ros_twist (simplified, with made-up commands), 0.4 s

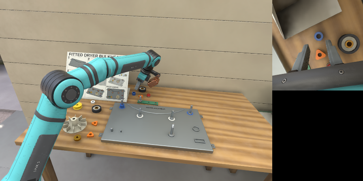R 895 -154 73, -5 36 -93, 99 14 0, 37. Camera 29 -547 595, 78 36 -50, 44 -90 4

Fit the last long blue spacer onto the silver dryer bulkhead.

twist: {linear: {x: -0.001, y: 0.001, z: -0.010}, angular: {x: 0.01, y: 0.01, z: -0.03}}
gripper: {position: 0.037}
